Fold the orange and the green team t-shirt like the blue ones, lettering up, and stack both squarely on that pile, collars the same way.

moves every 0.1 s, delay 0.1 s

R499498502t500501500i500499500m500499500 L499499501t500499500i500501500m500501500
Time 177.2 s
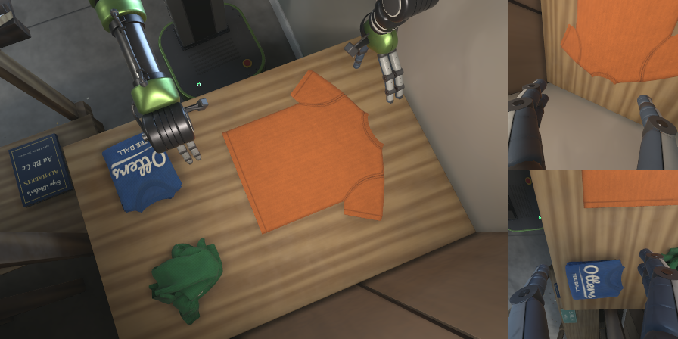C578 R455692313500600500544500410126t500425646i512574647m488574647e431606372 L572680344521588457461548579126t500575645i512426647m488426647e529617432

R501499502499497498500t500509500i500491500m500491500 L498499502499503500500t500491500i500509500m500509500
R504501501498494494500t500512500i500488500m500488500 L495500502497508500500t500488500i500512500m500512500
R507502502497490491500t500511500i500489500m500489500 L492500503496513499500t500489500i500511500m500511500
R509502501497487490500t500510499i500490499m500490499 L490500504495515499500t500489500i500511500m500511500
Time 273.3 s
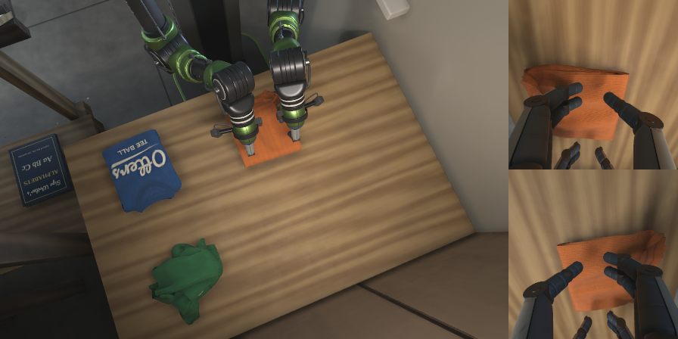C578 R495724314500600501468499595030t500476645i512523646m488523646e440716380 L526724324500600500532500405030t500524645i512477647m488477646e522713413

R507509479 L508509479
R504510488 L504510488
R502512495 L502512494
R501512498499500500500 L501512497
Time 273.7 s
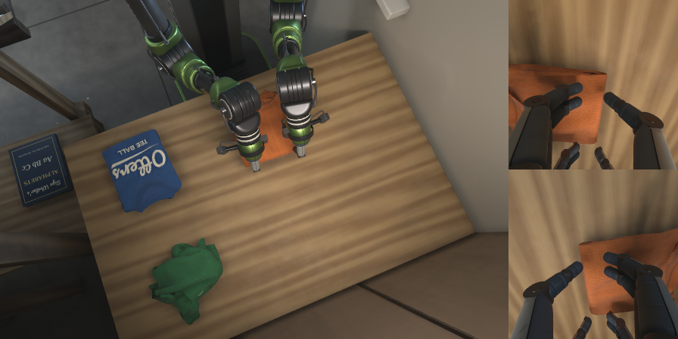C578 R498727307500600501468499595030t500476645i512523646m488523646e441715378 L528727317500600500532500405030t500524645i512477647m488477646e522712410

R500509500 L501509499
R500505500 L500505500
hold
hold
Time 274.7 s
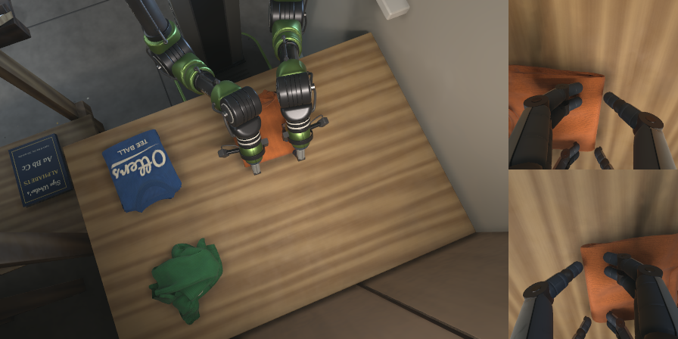C578 R498731306500600500468500595030t500476645i512523646m488523646e440716379 L529731316500600500532500405030t500524645i512477647m488477646e522713411

R501509500 L501509500
R501508500499500499500 L500508500
R500506500 L500506500
R500503501
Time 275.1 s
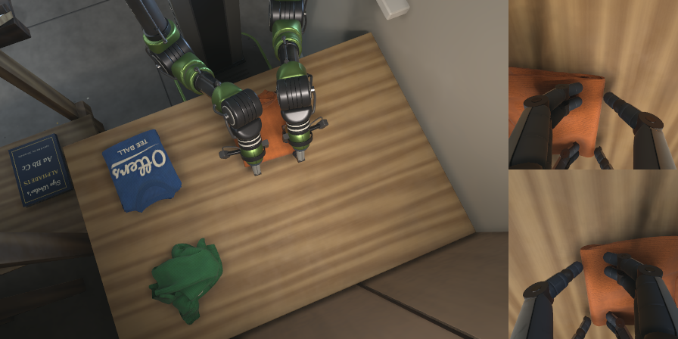C578 R498734306500600500468500595030t500476645i512523646m488523646e439716380 L529734316500600500532500405030t500524645i512477647m488477646e522713412

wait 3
Li500501500
hold
hold
R500501501 L500501501
R500502501 L500502501
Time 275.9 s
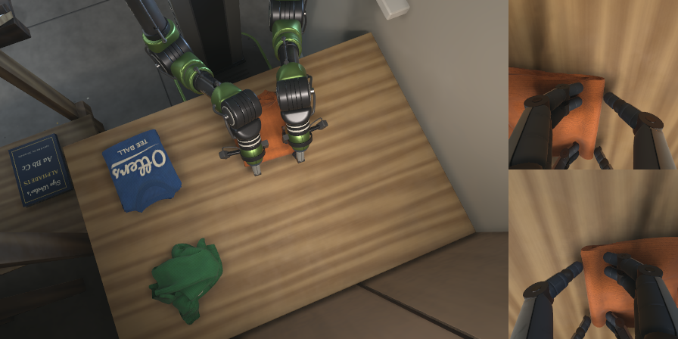C578 R498735306500600500468501595030t500476645i512523646m488523646e439716380 L529735316500600500532500405029t500524645i512477647m488477646e522713412

hold
hold
R499501501 L500502501m500501501
Rm500500501
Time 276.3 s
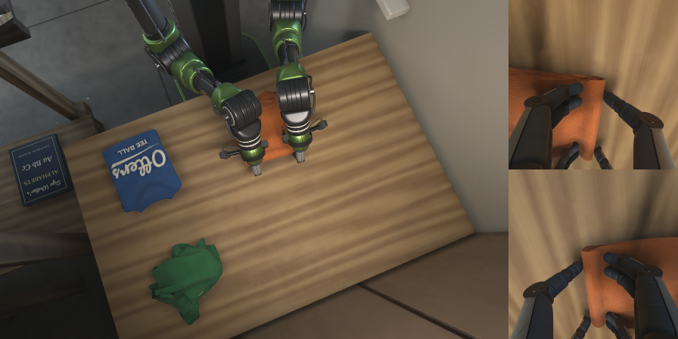C578 R498735306500600500468501595029t500476645i512523646m488523646e439716380 L529735316500600500532500405029t500524645i512477647m488477646e522713412

R500502501
L500502501
R500502500 Li500499500
Rm500501500
Ri500501500 Lm500499500
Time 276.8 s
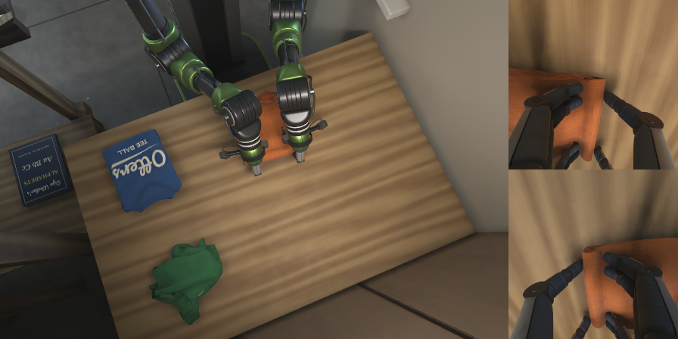C578 R498736306500600500468500595029t500476645i512522646m488523647e439716380 L529736316500600500532500405029t500524645i512477646m488478647e522713413

Ri500501501
hold
Ri500501501
Lm500499499
L500501501500500500500
R500501501500500500500
Ri500502500
Li500499501m500500501
hold
Rt500502500i500500501m500499500 Lt500499500i500500501
R499501502t500505500i500496500m500495500 L499501502t500496500i500505500m500504500
R499501503 L499501503t500496500
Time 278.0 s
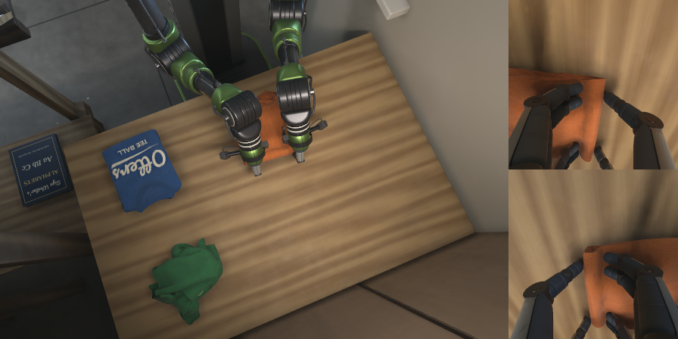C578 R498736306500600500468500595028t500477645i512523647m488522646e439716380 L529736316500600500532500405029t500523645i512477647m488477646e522713412

R498501504t500505500i500495500 L499502504t500496500i500505500m500504500
R498501505t500505500i500495500m500495500 L499502505t500495500i500505500m500504500
R498501505t500505500m500495500 L498502505i500505500m500504500
R498502505t500505500i500495500m500495500 L498502505t500495500i500505500m500504500
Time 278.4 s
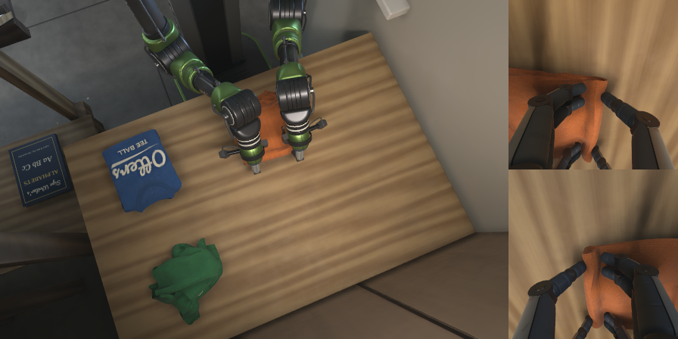C578 R498736307500600500468500595017t500483646i512517646m488517646e438716381 L529736317500600500532500405019t500518645i512483646m488482646e522713413

R498502505t500505500i500496500m500495500 L498502505t500495500i500505500m500504500
R498502505t500505500i500496500m500496500 L499502506t500495500i500505500m500504501
Rt500506499i500496500m500496500 L499503505t500495500i500505500m500504501
Rt500506499i500496500m500496500 Lt500495500i500505500m500504500
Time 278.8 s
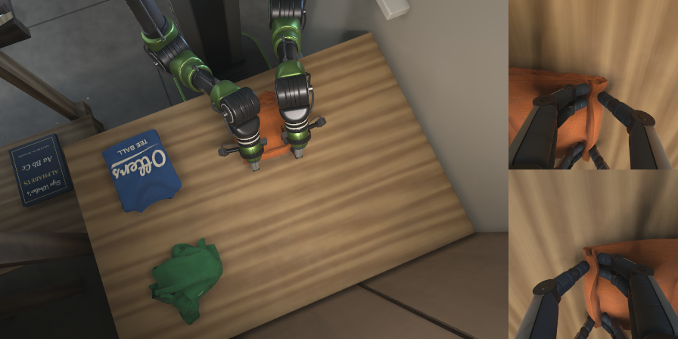C578 R498736309501600500468500595009t500487646i512513646m488513646e438717382 L528736318500600500532500405010t500514646i512488646m488486646e522714415

Rt500502499i500496500m500496500 Lt500494500i500505500m500505500
Ri500495500m500495500 Lt500496499i500505500m500505500
Ri500495500m500495500 Lt500499499i500505500m500505500
Ri500494500m500494500 Li500506500m500506500
R500503501t500502499i500494499m500494499 Li500506499m500507499
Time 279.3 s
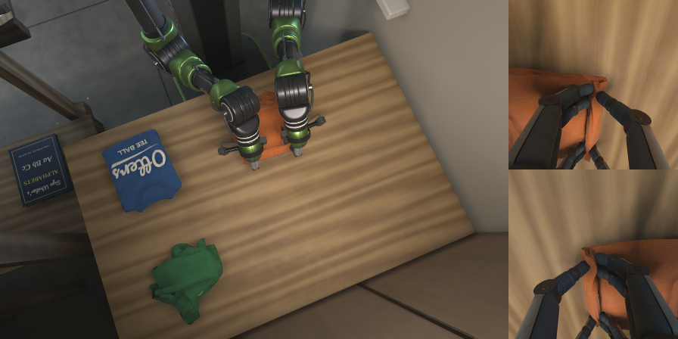C578 R497736309501600500468500595007t500486646i512510647m488510647e438717382 L528736319500600500532500405005t500513646i512492647m488490647e522714415

Ri500493499m500499499 Li500507499m500507499
R500503500t500509496i500494497m500494497 Lm500507499
Rt500518492i500488494m500488494 Lt500491496i500505497m500506497
Rt500525487i500482490m500481491 Lt500482492i500511494m500513494
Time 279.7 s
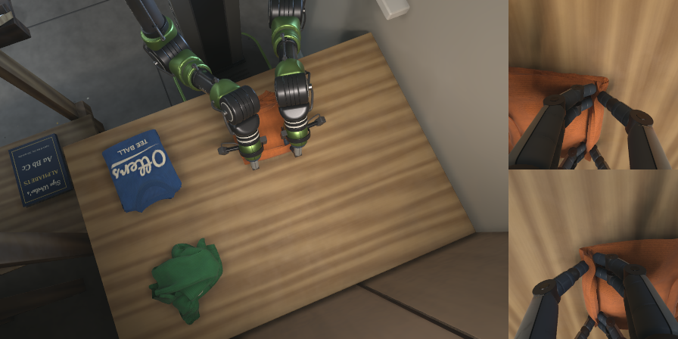C578 R497736309500600500468500595004t500487646i512508647m488508646e438717382 L528736319500600500532500405002t500514646i512496647m488494648e522714415

Ri500482491 Lt500475487i500517491m500518490
L500502501t500476487i500517491m500518490
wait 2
Lt500478488
R499500501 L500500501
R499497501 L499497502
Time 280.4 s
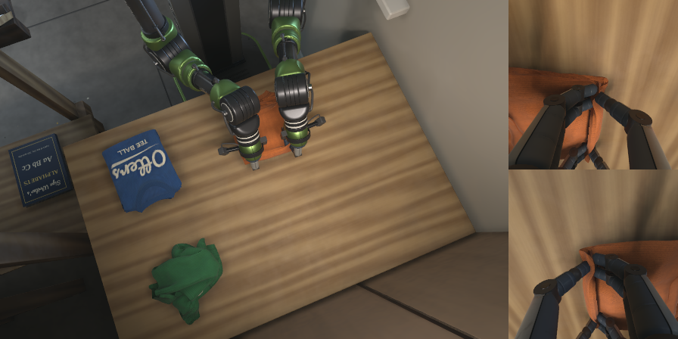C578 R497736309500600500468500595001t500489645i512507646m488506646e438717382 L528736319500600500532500405000t500510644i512497646m488495646e522714415

R498493502499499500500 L498493503499499500500
R498489502 L497489504
R497485503498498499500 L497485505498498499500
R497482503498498499500 L496482506
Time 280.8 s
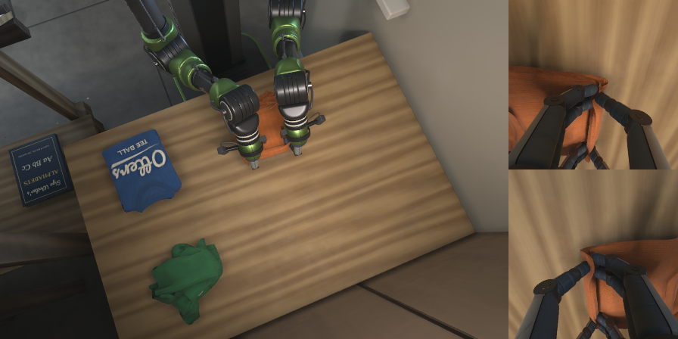C578 R497733309501600499467501595001t500489645i512506646m488506646e438717382 L527733319500600499533499406000t500510644i512498646m488496646e522714415

R497480503498498499500 L496480506498498499500m500517491
R496479503498498500500 L496479506498498499500
R497478503498498499500 L496478506498498499500
R496477503497497499500 L495478506498498499500
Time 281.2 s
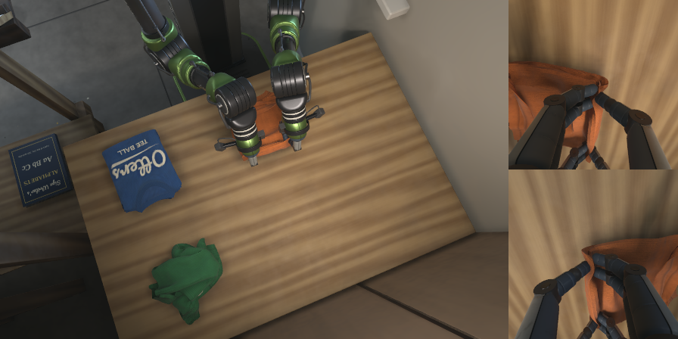C578 R496727310502600497465504594001t500489645i512506646m488506646e438716382 L526727321501600497535496406000t500510644i512498646m488496646e521714415

R496477503 L495477507498498499500
R496477503497498499500 L495478507498498499500
R497479503498498499500 L495479506498498499500
R497481503498498499500 L496481506498498499500
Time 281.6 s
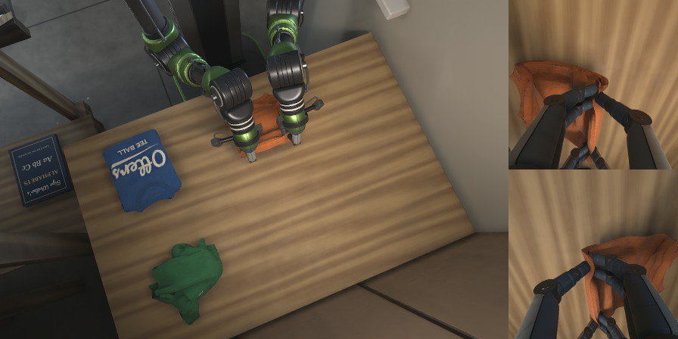C578 R495720311503600494463507593001t500489645i512506646m488506646e439716381 L524720323502600494537494407000t500510644i512498646m488496646e520713414

R498482503498498500500 L497482505499498499500
R498485503 L497484505499498499500t500479489
R498487502499499500500 L497487504
hold
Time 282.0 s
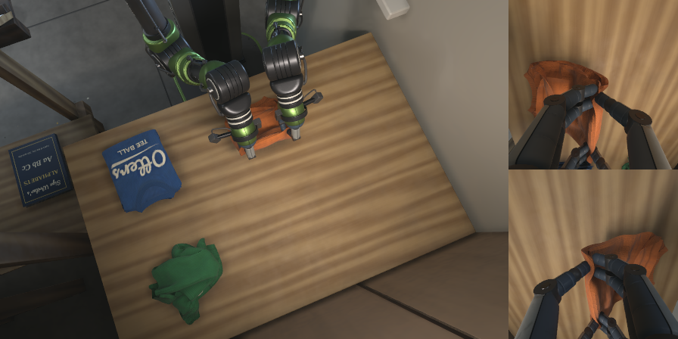C578 R494715311503600492461508592001t500489645i512506646m488506646e440716380 L523715324504600493539492408000t500510644i512498646m488496646e520713413

L499496502
hold
R500499501
hold
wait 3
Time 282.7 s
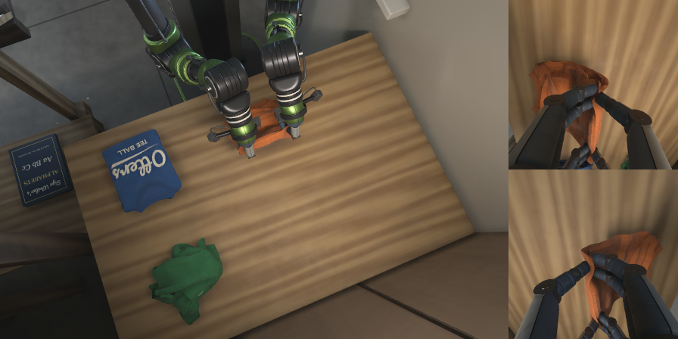C578 R494714311504600492461508592001t500489645i512506646m488506646e440716379 L523714324504600493539492408000t500510644i512498646m488496646e519713412

R500497501 L500497501499500500500
R500493501e500494500 L500493501e500494501
R500487501e499487500 L500487501e500487501
R499480501e499479501 L500480501e500479501
R499474501e500474500 L500474501e500474499
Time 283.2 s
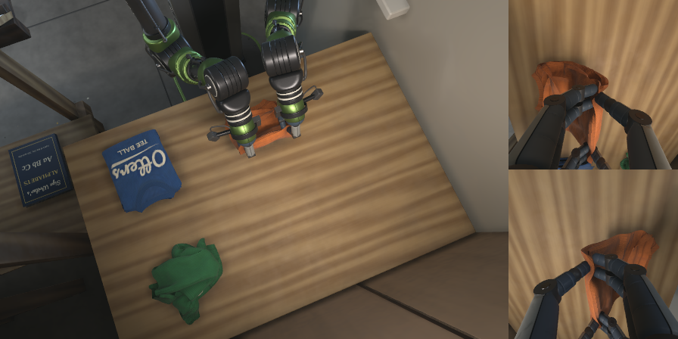C578 R494711311504600492461508592001t500489645i512506646m488506646e440713379 L523711324504600492539491408000t500510644i512498646m488496646e519710412

R499467501e502472498 L500468501e500471497
R500465501e503471496 L500465501e500470495
R500467501e503471497 L500467501e500471496
R500471501e501472499 L500471501e500472498
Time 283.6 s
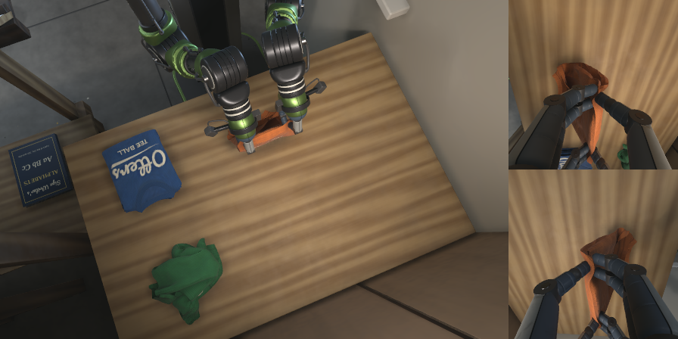C578 R494700311504600492461509592001t500489645i512506646m488506646e441703379 L523700324504600492539491408000t500510644i512498646m488496646e519701412

R500472501e500473500 L500472501e500472499
R500472501e500472500 L500472501e500472499
R499473501e499472500 L500472501e500472500
R499472501e499472500 L500472501e500472500
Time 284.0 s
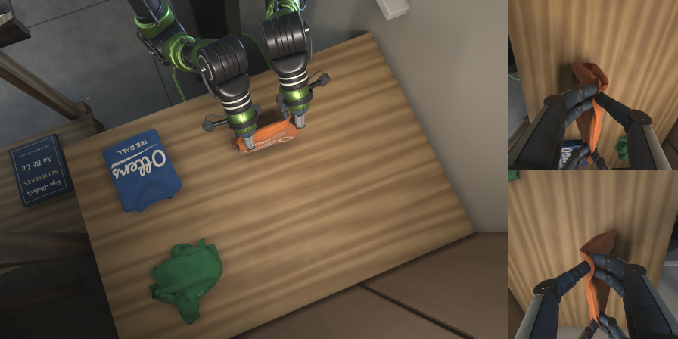C578 R494691311504600492461508592001t500489645i512506646m488506646e441694379 L523691324504600492539491408000t500510644i512498646m488496646e519692411

R499471501e500472500 L500472501e500472499
R500470501e501472499 L499471501e500472499
R500472501e500472500 L499472502e500472500
R500472501e500472500 L500471502e500472499
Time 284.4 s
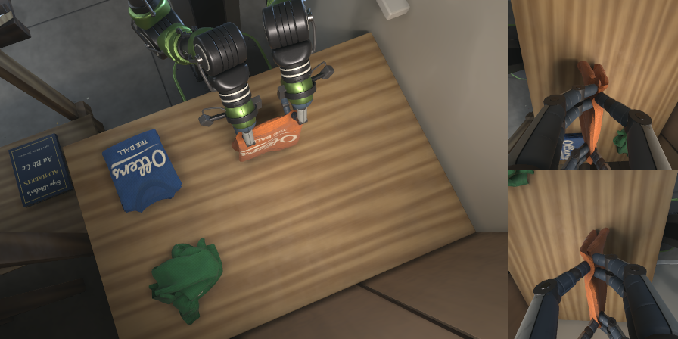C578 R494682311504600492461508592001t500489645i512506646m488506646e441685379 L523682324504600492539491408000t500510644i512498646m488496646e519683411

R500472501e500472500 L500472502e500472500
R500472501e500472500 L500472501e500472499
R500471501e500472500 L500471501e500471499
R500471501e500472500 L500471501e500471499
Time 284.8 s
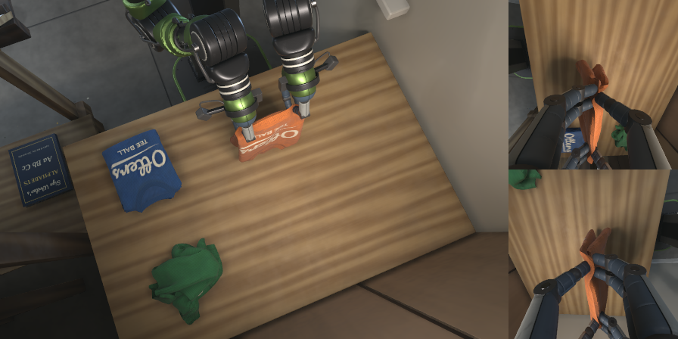C578 R494673311504600492461508592001t500489645i512506646m488506646e441676379 L523673324504600492539491408000t500510644i512498646m488496646e519674412

R499472501e499472500 L500472501e500471499
R499475501e498473502 L500475501e500472501
R499481501e497476503 L500481501e501476503
R500487501e497484503 L500488501e501483503
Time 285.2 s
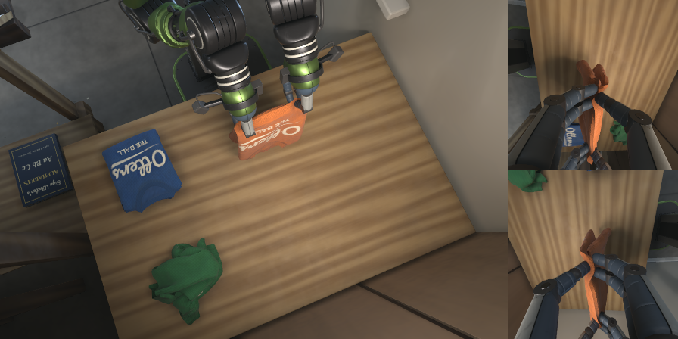C578 R494665311504600492461508592001t500489645i512506646m488506646e440668379 L523665324504600492539491408000t500510644i512498646m488496646e519665412

hold
R500497501
hold
hold
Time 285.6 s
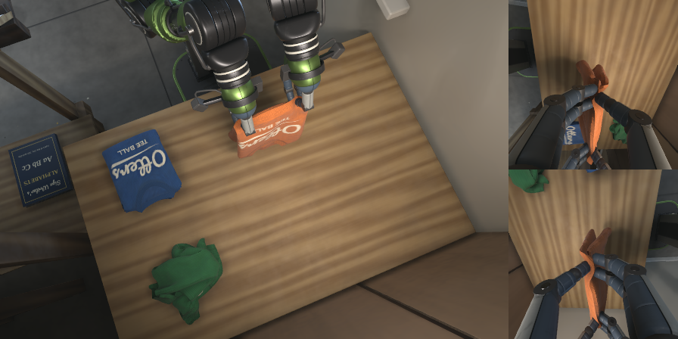C578 R494664311504600492461508592001t500489645i512506646m488506646e440666380 L523664324504600492539491408000t500510644i512498646m488496646e519663413

hold
L499498502
hold
hold
hold
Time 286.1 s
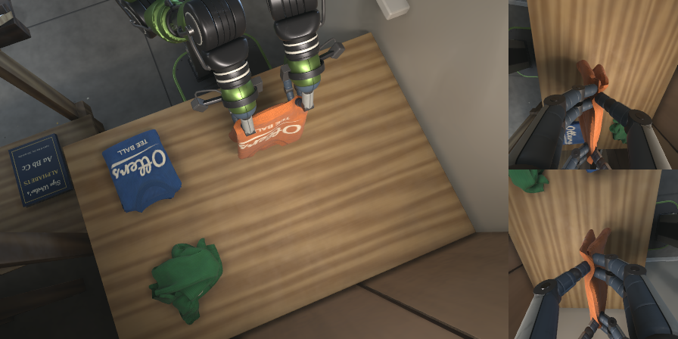C578 R494664311504600492461508592001t500489645i512506646m488506646e440666380 L523664324504600492539491408000t500510644i512498646m488496646e519663413

hold
hold
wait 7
B500497500
B498487500
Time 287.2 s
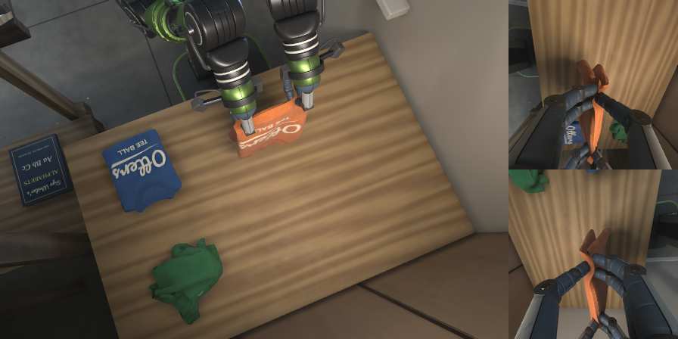C578 R494664311504600492461508592001t500489645i512506646m488506646e440666380 L523664324504600492539491408000t500510644i512498646m488496646e519663413

B496472500
B493459501
B492453501
B493457501
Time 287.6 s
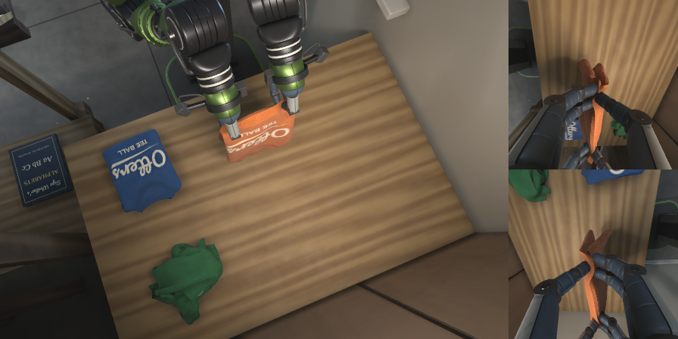C578 R481664307503600492461508592001t500489645i512506646m488506646e426666375 L510664320504600492539491408000t500510644i512498646m488496646e505663409

B495470500
B498487500
hold
B501502500
